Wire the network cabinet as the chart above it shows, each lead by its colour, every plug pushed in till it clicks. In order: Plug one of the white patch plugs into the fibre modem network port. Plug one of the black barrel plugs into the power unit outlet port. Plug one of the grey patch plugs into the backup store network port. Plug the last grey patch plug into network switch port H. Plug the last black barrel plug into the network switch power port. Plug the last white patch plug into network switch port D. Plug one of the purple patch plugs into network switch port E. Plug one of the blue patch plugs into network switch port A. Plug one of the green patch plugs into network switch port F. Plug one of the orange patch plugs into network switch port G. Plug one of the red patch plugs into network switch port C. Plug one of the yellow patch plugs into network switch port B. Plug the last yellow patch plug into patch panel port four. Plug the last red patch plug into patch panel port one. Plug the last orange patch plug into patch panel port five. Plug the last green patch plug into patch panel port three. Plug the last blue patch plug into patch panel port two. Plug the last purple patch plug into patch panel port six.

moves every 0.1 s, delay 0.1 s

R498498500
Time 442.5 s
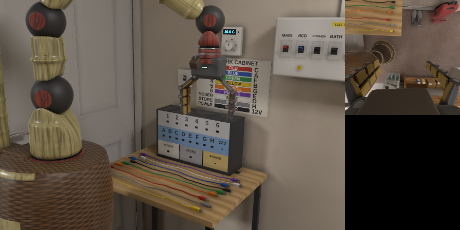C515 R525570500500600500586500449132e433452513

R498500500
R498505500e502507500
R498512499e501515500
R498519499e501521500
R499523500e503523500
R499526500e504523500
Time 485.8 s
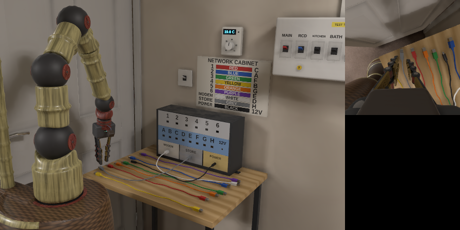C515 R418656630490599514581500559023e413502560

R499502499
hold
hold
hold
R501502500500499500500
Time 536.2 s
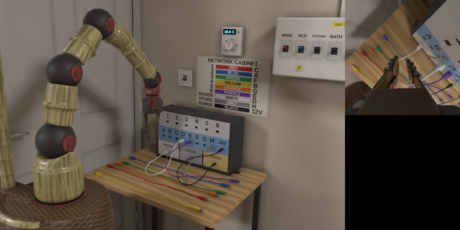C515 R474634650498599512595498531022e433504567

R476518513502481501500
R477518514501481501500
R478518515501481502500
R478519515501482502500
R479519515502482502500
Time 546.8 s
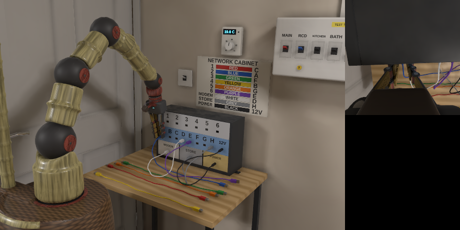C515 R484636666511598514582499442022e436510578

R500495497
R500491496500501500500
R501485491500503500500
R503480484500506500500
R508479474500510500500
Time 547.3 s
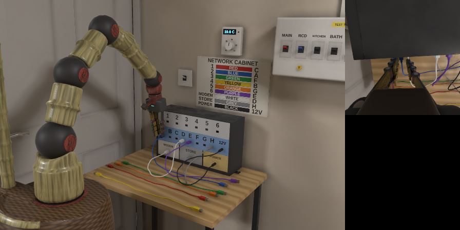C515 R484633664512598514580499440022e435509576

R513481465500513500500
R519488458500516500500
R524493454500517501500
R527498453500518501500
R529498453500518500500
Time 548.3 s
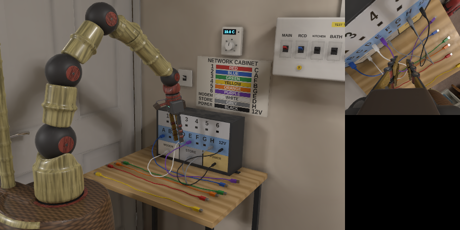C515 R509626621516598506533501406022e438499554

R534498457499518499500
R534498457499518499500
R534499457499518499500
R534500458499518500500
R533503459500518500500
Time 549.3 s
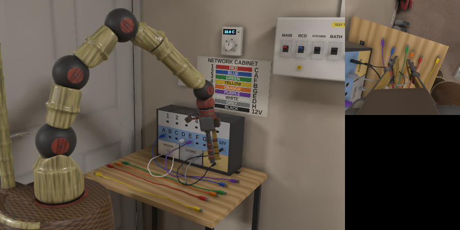C515 R541634583516599496472500404022e455504545

R508543488500514499500
R505537491500511499500
R503528494500508499500
R500517497500504499500
R499508499
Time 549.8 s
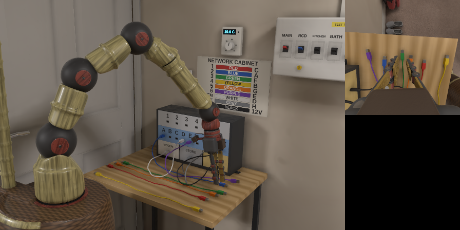C515 R546656577515599491450500413022e467514548

R498503500
R498501500500500500500
hold
hold
hold
hold
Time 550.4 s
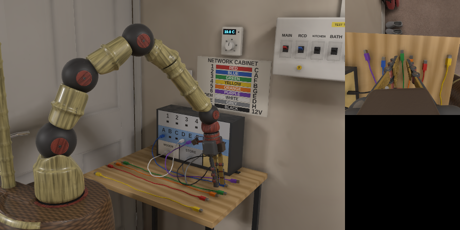C515 R546658577515598491449500414022e468516549

R498498500
R498498501
Re504498503
R498498500
hold
hold
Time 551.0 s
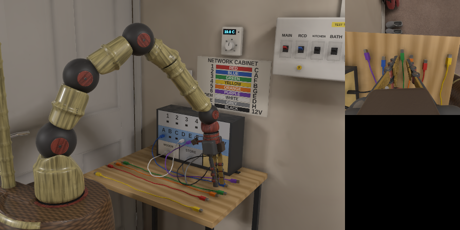C515 R545658577515598491449500414022e468515549

R500501500
R500505500500500500497
R500510500
R500514500500499500500
R499513499
R499510499
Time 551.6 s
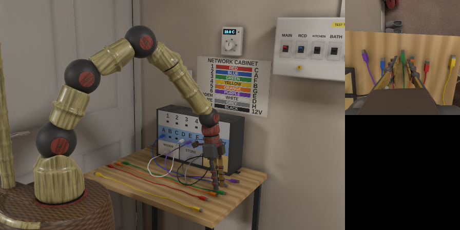C515 R546661577515599491450500414022e470518550

R499505500
R499503500
hold
hold
R498499500
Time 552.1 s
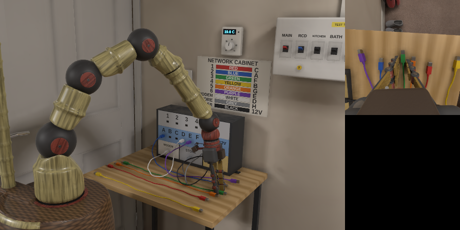C515 R546665577515599491450500413019e472520551

hold
R498498500500500500480
hold
hold
hold
hold
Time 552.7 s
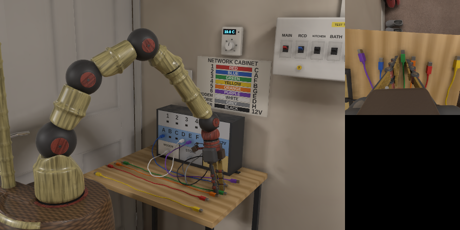C515 R546665577515599491450500413019e472520551

hold
hold
hold
hold
hold
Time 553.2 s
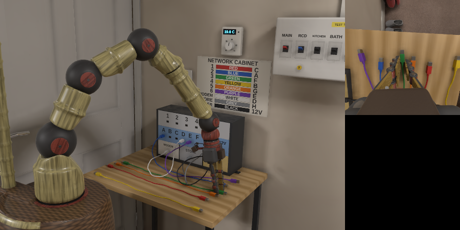C515 R546665577515599491450500413013e472520551

R499497499
R499493499
R498487499500499499500
R497480500500497499500
R495474500500493500500
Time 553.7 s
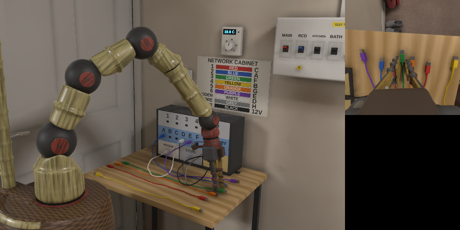C515 R545663577515598492451500413012e471518550

R493469500500489500500
R491468500500486500500
R490467501500483500500
R489466502500482501500
R489465503500481501500
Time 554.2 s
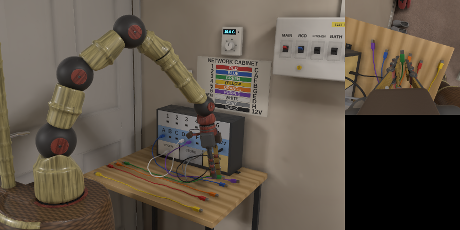C515 R542647577518598496473501404012e461509546

R489465504500481501500
R488465506500481500500
R486467508500481500500
R484471512500481500500
R481478517500481501500
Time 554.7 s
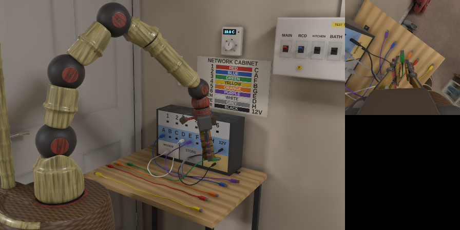C515 R536630581518598502507501400012e450500541

R477486522500481501500
R476492528500481500500
R476496532500481500500
R477498537500480500500
R480499540500480500500
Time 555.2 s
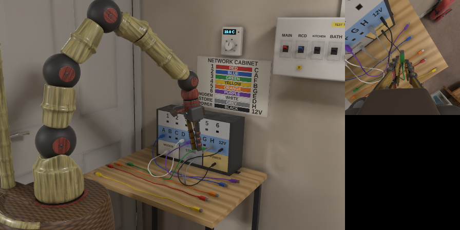C515 R525625594516598507541500409012e442496541

R484499543501481500500
R488498545501481501500
R493501546501481501500
R498506545501482500500
R501513539501484500500
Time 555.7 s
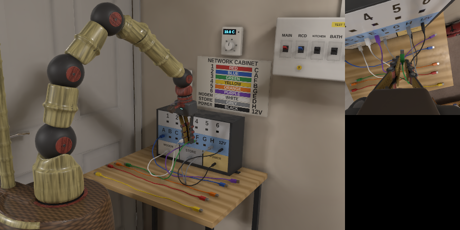C515 R518626618512599511570500428012e443499550

R503517532501487500500
R505518523501491500500
R506516515501495500500
R505511508
R503506504
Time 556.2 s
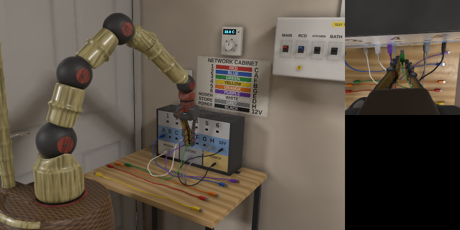C515 R520634631510599513581500442012e450507561

R501502501
hold
R500498500
hold
hold
hold
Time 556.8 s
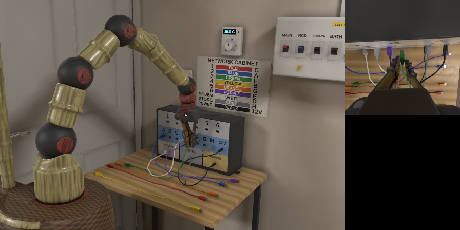C515 R521636633510599514581500442012e452508563

hold
hold
R500499498
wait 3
R500497500500499500500
R501497501500498500500
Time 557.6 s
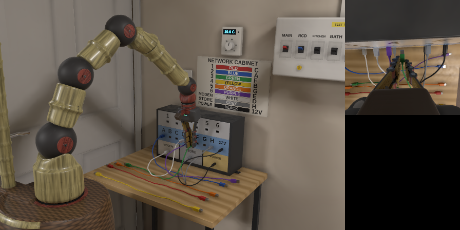C515 R522637632510599514581500442012e452509562

R502497503
R502498503
R501498503
R501499503
R502498504
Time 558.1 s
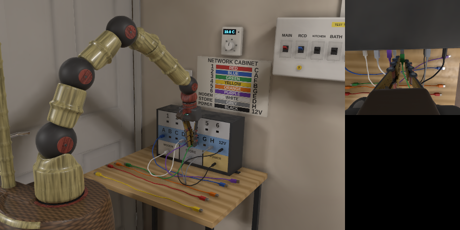C515 R523636634509599514582500443012e453509563

R503498505
R505497507
R506497508501500499500
R506496509
R507496510
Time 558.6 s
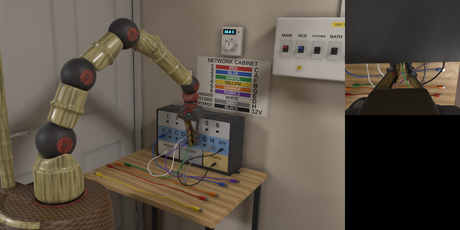C515 R524636636509599513582500443012e454511565

R507496510
hold
R502497504
R500498501
R499498499
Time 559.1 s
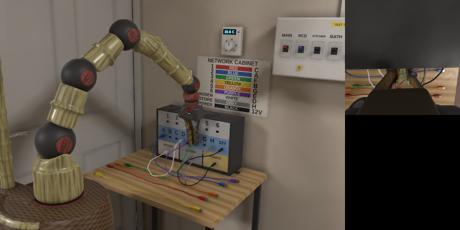C515 R525636637509599513582500443012e455512567

R498498498
R498498498
hold
hold
hold
R498497498500500500510
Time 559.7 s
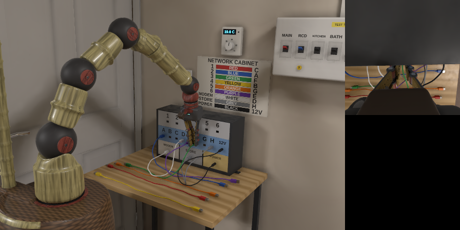C515 R525636637510598515582500443012e454511565

hold
hold
hold
hold
hold
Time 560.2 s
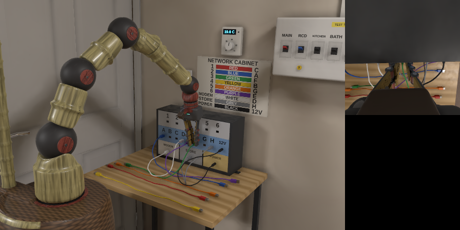C515 R524636636510598515582500443021e454510565

hold
R499496499
R498491497500501500500
R498485493500503500500
R498481489500507500500
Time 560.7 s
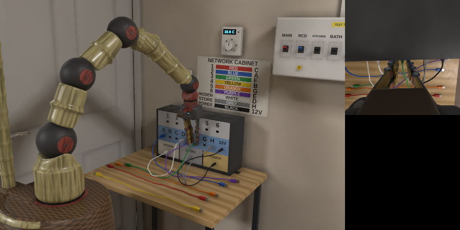C515 R524635636510598514582500443022e453510564

R499479482500511500500
R501481475500514500500
R503487469500517500500
R504493465500518500500
R506498463499519500500
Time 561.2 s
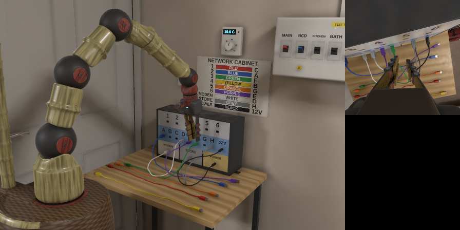C515 R525626624513598512566500425022e449504557

R508498463499519500500
R509499462499519501500
R509498462500519500500
R511498462500519500500
R511498463499519500500
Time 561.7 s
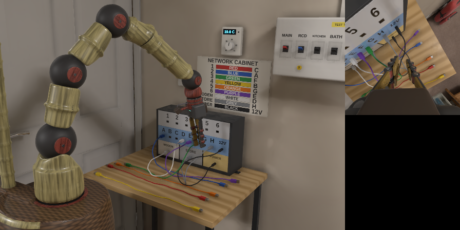C515 R530626605516598507537501407022e447501549

R512499464499519500500
R512499464499519500500
R512498464499519500500
R512500465499519500500
R511506469499519500500
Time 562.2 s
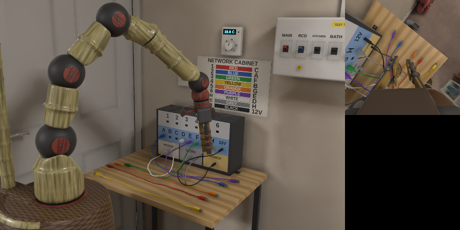C515 R537626586517599501503500400022e449500543

R509513472499519500500
R506521478500519499500
R505527483500519499500
R503532486499519500500
R503534488499519500500
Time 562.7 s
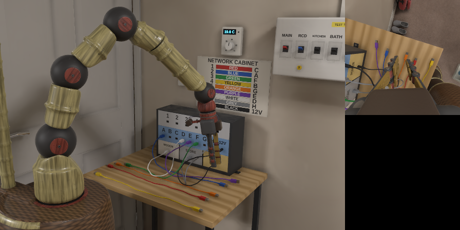C515 R542637574516599495469500405022e455503541

R502534488500517499500
R501531490500515499500
R499527492500512500500
R500521495500509499500
R500514497
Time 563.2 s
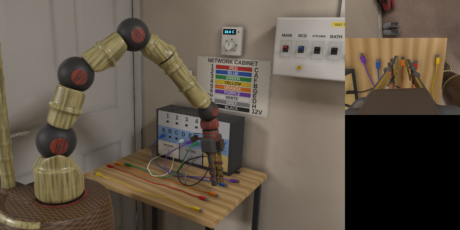C515 R543654569513599490444500417022e464511544

R499507499
R499502499500500500500
hold
hold
hold
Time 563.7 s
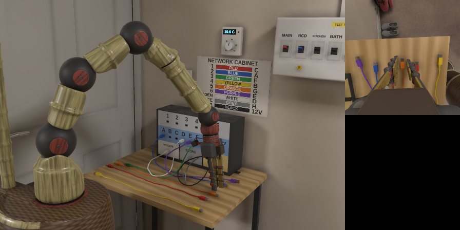C515 R543657568514599490442500418022e467514545

R498503500
R497509501500499499500
R494514504
R491514506
R486509509
R484504510
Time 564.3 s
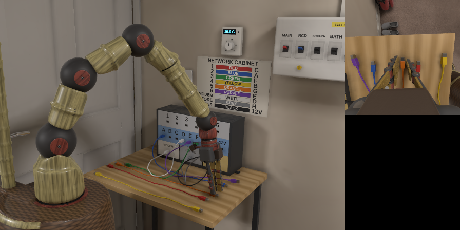C515 R542663570514598490443500418022e468516547

R489501507
R494502503
R497502500
hold
hold
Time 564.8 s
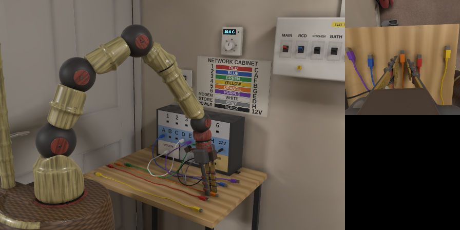C515 R537665573515598490443500418022e467516549

R499499499500500500477
hold
hold
hold
hold
hold
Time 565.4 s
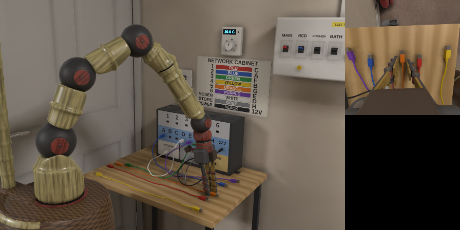C515 R537665573514599490443500418020e467516549

hold
hold
hold
hold
R499497500
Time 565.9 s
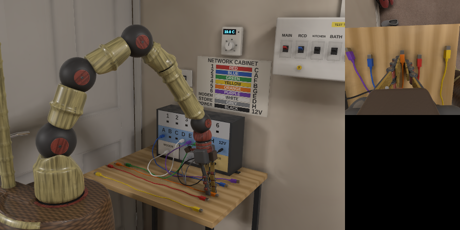C515 R537666573514598490443500418013e467517549

R499495500
R498491500
R497485500500498500500
R497479499500496500500
R496475500500492500500
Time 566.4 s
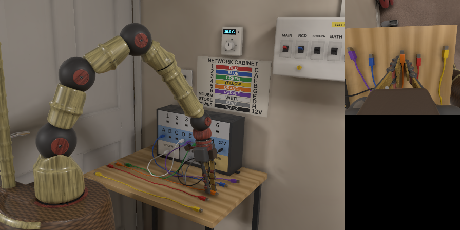C515 R537663573514598490444500417012e465515548

R494472501500488500500
R492472502500485500500
R492471502500483500500
R492471504500481500500
R492471505500481500500
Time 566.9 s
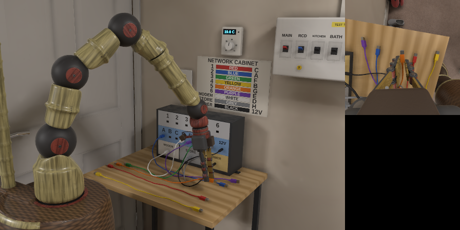C515 R534650574517598494463500407012e457507544

R492471506500481501500
R493470507500482501500
R493470508500482500500
R492471510500481500500
R490474513500481500500
